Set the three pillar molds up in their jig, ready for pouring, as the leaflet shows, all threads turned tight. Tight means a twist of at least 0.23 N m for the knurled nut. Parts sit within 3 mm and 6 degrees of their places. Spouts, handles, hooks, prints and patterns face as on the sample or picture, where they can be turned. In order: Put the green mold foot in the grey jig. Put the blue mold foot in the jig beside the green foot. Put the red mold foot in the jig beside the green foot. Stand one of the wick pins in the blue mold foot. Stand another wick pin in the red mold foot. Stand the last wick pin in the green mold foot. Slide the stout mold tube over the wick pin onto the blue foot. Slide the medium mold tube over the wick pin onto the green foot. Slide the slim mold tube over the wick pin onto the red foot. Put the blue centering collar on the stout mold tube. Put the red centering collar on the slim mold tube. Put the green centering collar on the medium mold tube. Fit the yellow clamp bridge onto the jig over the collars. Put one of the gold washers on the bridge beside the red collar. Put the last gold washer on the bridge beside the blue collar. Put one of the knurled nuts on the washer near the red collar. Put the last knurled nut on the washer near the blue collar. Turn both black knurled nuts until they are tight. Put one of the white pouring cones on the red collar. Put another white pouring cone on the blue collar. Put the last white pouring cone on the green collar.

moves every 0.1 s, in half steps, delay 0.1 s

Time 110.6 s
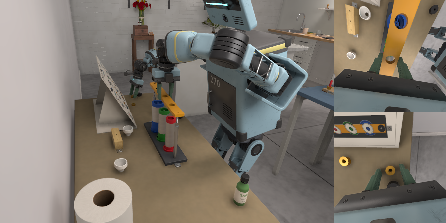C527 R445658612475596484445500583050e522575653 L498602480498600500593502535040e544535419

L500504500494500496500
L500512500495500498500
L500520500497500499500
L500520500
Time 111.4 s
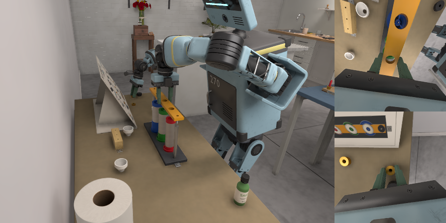C527 R445658612475596484445500583025e522575653 L498608480500600496593501535040e542537421

L500532500
L501522502
L502516499
L502514499
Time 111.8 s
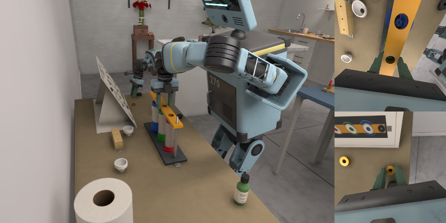C527 R445658612475595484445500583025e523575653 L498614480500600497594501535040e541540421

hold
hold
hold
L502490499
L500468500
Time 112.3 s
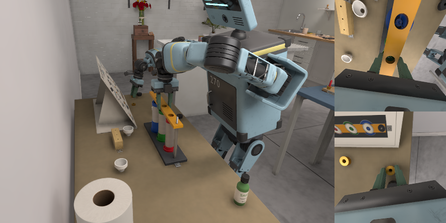C527 R445658612475596484445500583025e523575653 L498614480500600497594501535040e540540421

L498450501
L501450502501500502500e513476500
L500458500e513476500
L500466500
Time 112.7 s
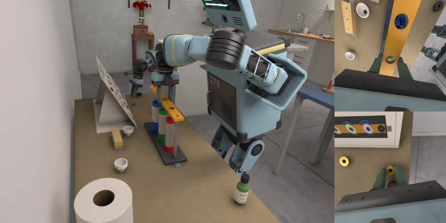C527 R445658612475596484445500583025e523575653 L498605480499600497594502535040e542536421

L500482500
hold
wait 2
L500498500
L500504500499500498500
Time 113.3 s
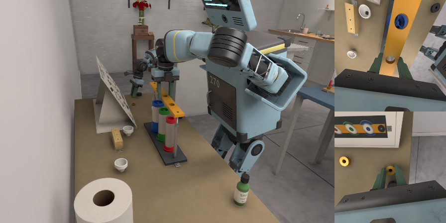C527 R445658612475596484445500583025e523575653 L498602480500600497593502535040e543534421

L500512500494500496500
L500518500492500497500
L500518500
L500522500
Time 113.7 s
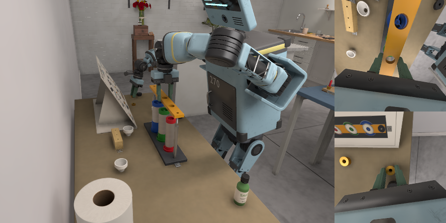C527 R445658612475596484445500583025e523575653 L498604480501600493594501535040e542535423

L500528500
L500534500
L500538500e492514502
L500532500e493512503
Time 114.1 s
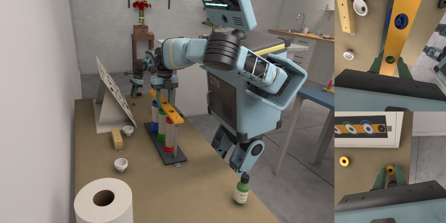C527 R445658612475596484445500583025e523575653 L498611480501600493593501535040e540538422

L500522500e495508503
L502514499e495506504
L502514499499500498500e495508503
Le496506502
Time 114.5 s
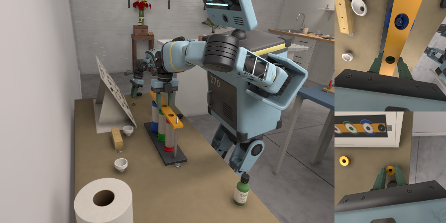C527 R445658612475595484445500583025e522575653 L498614480500600493594502535040e540539423

hold
hold
L500490500
L500468500
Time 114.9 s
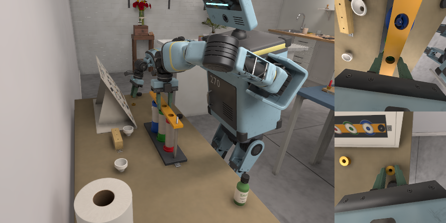C527 R445658612475596484445500583025e522575653 L498614480501600493594501535040e540539423

L498450501
L500450500
L500458500e512478501
L500466500e510480502
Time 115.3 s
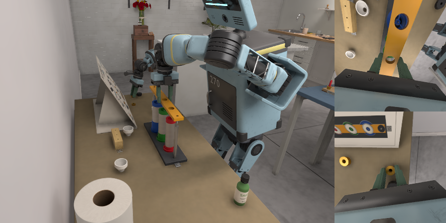C527 R445658612475596484445500583025e522575653 L498605480502600493594501535040e541536422

L500480500e504492500
Le502498499
hold
hold
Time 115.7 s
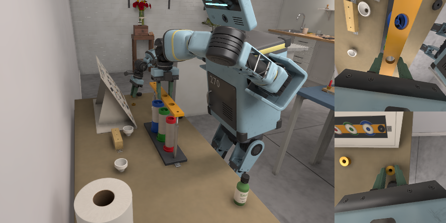C527 R445658612475596484445500583025e523575653 L498602480502600493594501535040e542534423

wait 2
L501502502497500499500
L501504502493500499500
L500512500
L500518500
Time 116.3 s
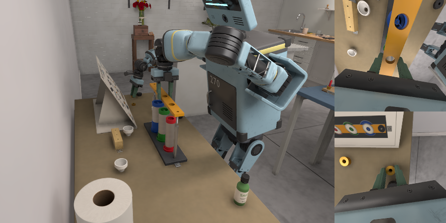C527 R445658612475596484445500583025e522575653 L498602480502599490594502535040e541534424

L502522499
L500520500
L500524500
L500530500e493510503
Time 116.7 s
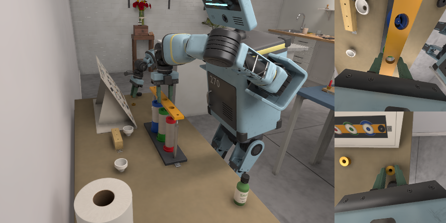C527 R445658612475596484445500583025e522575653 L498607480502599490593502535040e541536424

L500534500e493510503
L500532500e493510503
L502524499
L500514500
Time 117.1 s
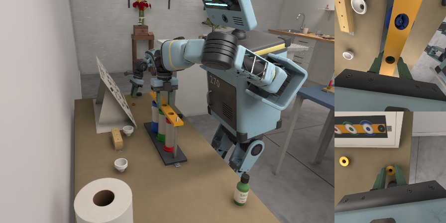C527 R445658612475596484445500583025e523575653 L498614480502599490594502535040e539538425

L500506500
hold
hold
L500504500500500500512
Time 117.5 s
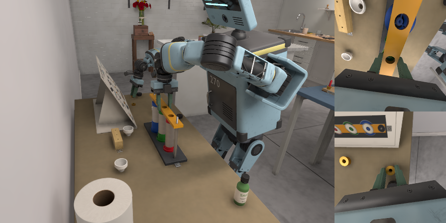C527 R445658612475596484445500583025e523575653 L498615480502599490594502535040e539539425

hold
hold
hold
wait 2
R500476500 L501478497
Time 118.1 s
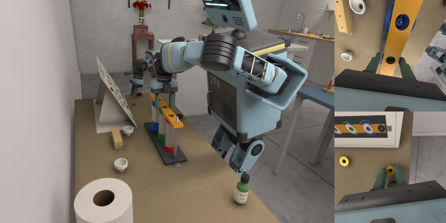C527 R445658612475596484445500583025e523575653 L498616480502599490594501535052e538539425

R499450498 L502452495
R497420499 L508430483
R502406499 L518428463502500499500e540466468
R502396499 L527446436503500501500e555474443
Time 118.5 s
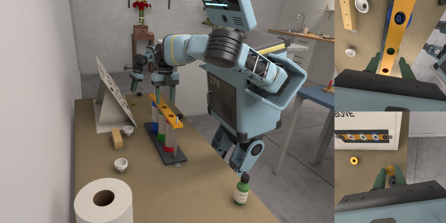C527 R445646612475595484445500583025e525574655 L499605477502600490594501535052e541535423

R501396493 L534470418503500501500e562492426
R506404480499496498500 L540492406504500500500e566508420
R512410461500490500500 L539498404e573512421
R524434438502486499500 L541506403503500501500e575522425
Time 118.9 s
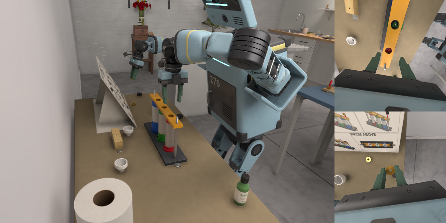C527 R446624609476595483443500582025e528571656 L507599459501600493594501535052e555533408

R529450417500482500500 L541502405503500501500e582522430
R535470406499480498500 L541506403503500501500e585528436
R536476403500478500500 L539504404503500501500
R538484402500478500500 L541506405
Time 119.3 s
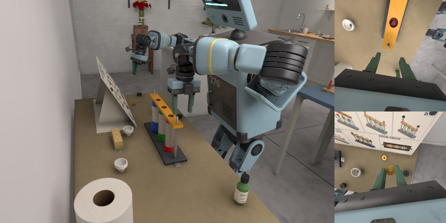C527 R453614591478596480433500574025e524569654 L517600438500600496594502535052e573538393

R538484402498478501500 L541506405503500501500
R538482402499478498500e457482470 L540512406503500501500e584542462
R538482402499480498500e452478463 L538524411503500501500e578542472
R535482401500480500500e450478460 L528546429e558542482
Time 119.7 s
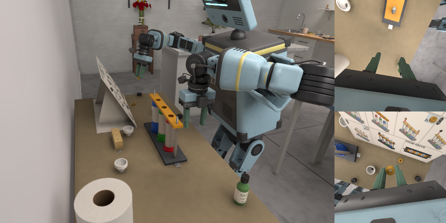C527 R462610570482596477421500562025e515567648 L526602418500600498594501535052e592547383

R536484403500478500500 L519564451502500499500e538540486
R536480403498478501500 L510560475
R538482402499478498500 L505548491
R538484402499478498500 L502526499
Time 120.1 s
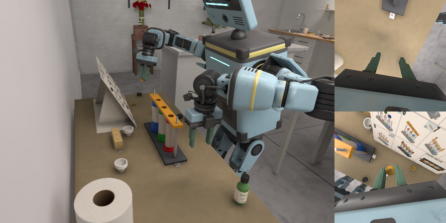C527 R470606549485596474413500548025e504562638 L530614409500600500594500535052e601556380

R538482402500478500500
R538482402498478501500e455472424
R538480402498480501500
R537480405500480500500 L500500500
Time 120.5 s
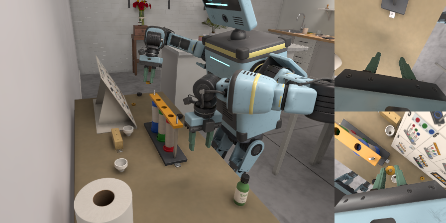C527 R479603528490596472406500533025e493557622 L530616409500600499594500535052e601557380

R536482403500478500500
R538482402500478500500
R538482402497478499500
R538480402498478501500e485480408
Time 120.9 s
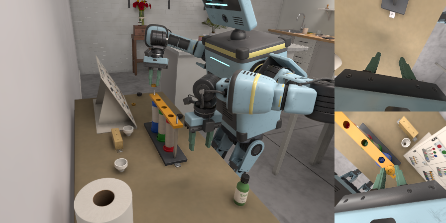C527 R488598507495596472402500518025e486553602 L530616409500600499594500535052e601557380

R539482404500478500500e492478404
R539482404500480500500
R538482402498480501500
R538482402498478501500
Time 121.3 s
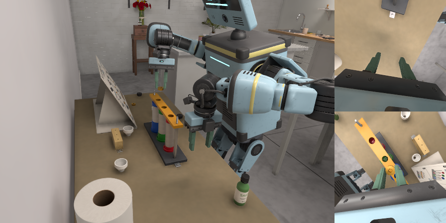C527 R497595486499596471400500502025e484549581 L530616409500600499594500535052e601557380

R537482405500478500500
R537482405500480500500
R538482402498480501500
R539488404498478501500
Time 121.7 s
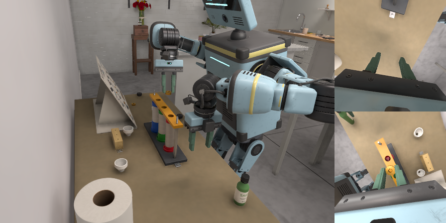C527 R505591464504596471401500485025e488548559 L530616409500600499594500535052e601557380

R535502410498480501500
R529530426497484499500
R519552447500488500500
R509556472500494500500
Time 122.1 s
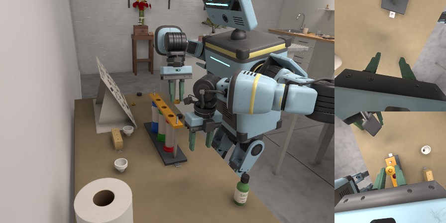C527 R513596446509596472404500471025e496552537 L530617408500600499594500535052e601557380

R504544489
R500524500
hold
hold
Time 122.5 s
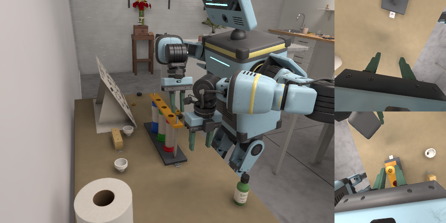C527 R514602444509596472405500470025e496555536 L530616409500600499594500535052e601557380

R500500500
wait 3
R503502501
hold
hold
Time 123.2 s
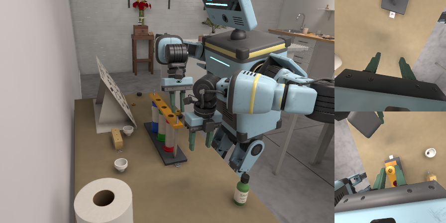C527 R514602445509596472405500470025e496555536 L530616409500600499594500535052e601557380

hold
R499512498
R499522498
R499524498
R499522498
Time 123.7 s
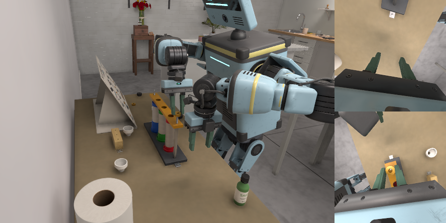C527 R514605444509596472405500470025e496556536 L530616409500600499594500535052e601557380

R500528500
R500534500
R500528500
R500518500
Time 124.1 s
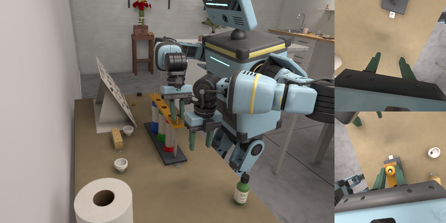C527 R514611444509596472405500470025e495559536 L530616409500600499594500535052e601557380

Re499498503
R500504500
R500504500500498500500
hold
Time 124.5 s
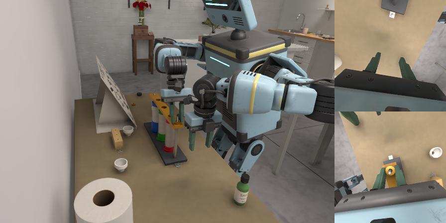C527 R514613444509595471405500470025e495560536 L530616409500600499594500535052e601557380

R500502500500500500500
hold
hold
R500502500500500500513
hold
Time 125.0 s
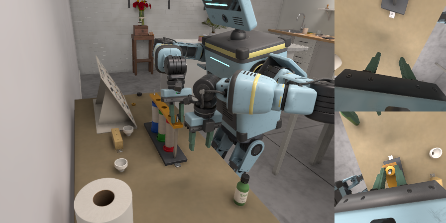C527 R514613444509595471405500470025e495560536 L530616409500600499594500535052e601557380

R500502500
hold
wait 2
R496478506500498500512
R492458515500494500500
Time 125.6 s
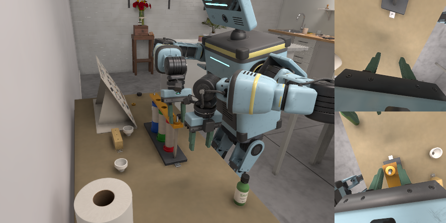C527 R514613444509595471405500470038e495560536 L530616409500600499594500535052e601557380

R486454535503488501500
R478464557504482500500
R468474577505476502500
R461488591505472502500
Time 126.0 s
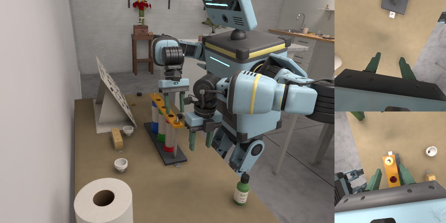C527 R511604451511596474408500462050e492556543 L530616409500600499594500535052e601557380

R459496597505470502500
R459500599505468502500
R460498598506468504500
R458498598506468504500e485498580
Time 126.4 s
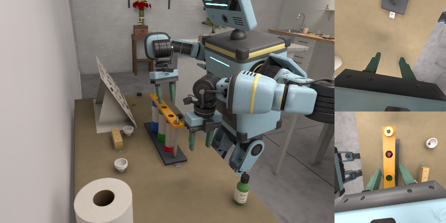C527 R500603475514597480420499440050e484557564 L530616409500600499594500535052e601557380

R458498598506468504500
R459498599506468504500
R458498598504468505500
R458500598504470505500
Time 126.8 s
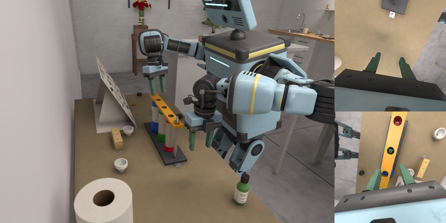C527 R492602493515598487435500424050e482557578 L530616409500600499594500535052e601557380

R458500598504470505500
R458498598505468506500
R458498598505468506500e515500573
R457498596504468505500e518500571
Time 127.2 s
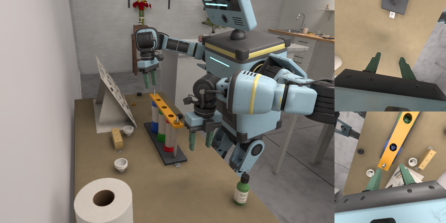C527 R481602517513599493457499410050e484560599 L530616409500600499594500535052e601557380

R457498596503468505500e520504570
R457500596503470505500e522510569
R456498598503470505500e525508566
R455496597503468507500e530504563
